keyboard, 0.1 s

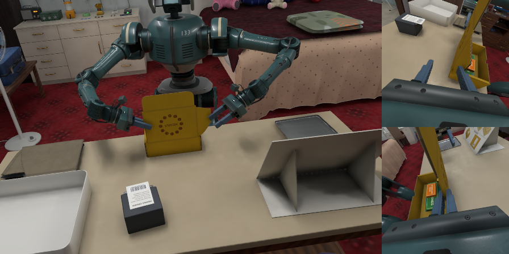R -218 641 1121, 88 47 11, 12 0 -99, 6. L 45 640 1122, -84 47 -27, -31 1 95, 58. Base. Camera 1593, -4 51 86, 100 8 0

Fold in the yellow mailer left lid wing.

L> a7 w6 e1
